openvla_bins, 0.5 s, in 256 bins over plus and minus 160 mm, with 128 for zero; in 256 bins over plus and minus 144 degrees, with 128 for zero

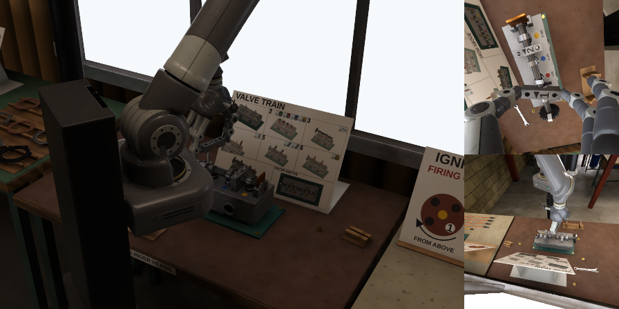R -56 -41 1731, 0 86 51, -78 32 -54, 70, tips 0 -49 176, 30 94 176, 0 45 178, -30 94 176. Base. Camera 1078, 0 -86 -51

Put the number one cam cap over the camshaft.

102 130 157 128 114 119 93 128 128 128 128 128 128 128 128 128 128 128 128 128 128 128
